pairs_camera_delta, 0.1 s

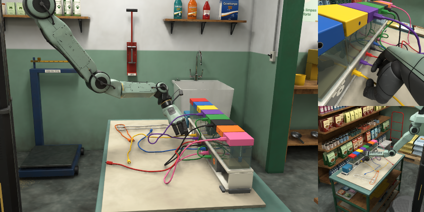R 134 143 1625, 37 86 36, 20 30 -93, 12, tips 22 34 129, 23 78 131, 8 53 88, -14 48 79. Base. Camera 595, 2 -97 -24

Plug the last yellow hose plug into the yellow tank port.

position x=-42 y=-8 z=-22 rotation rx=-1.2 ry=+6.1 rz=+2.0 grip=-1 thumb thumb_x=+0 thumb_y=+0 thumb_z=+0 index index_x=+0 index_y=+0 index_z=+0 middle middle_x=+0 middle_y=+0 middle_z=+0 ring ring_x=+0 ring_y=+0 ring_z=+0 | base forward=+0 left=+0 turn_left=+0.0
